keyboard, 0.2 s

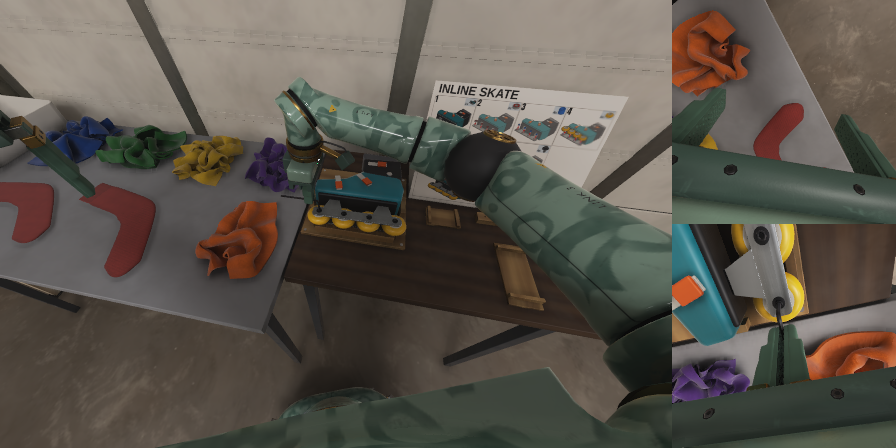R -63 408 390, -3 100 -2, -18 -2 -98, 3. L -366 208 183, 0 100 0, -81 0 -59, 110. Base. Camera 1316, 0 80 61, 100 0 0

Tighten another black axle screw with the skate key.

R> a1 s1 q2 x3
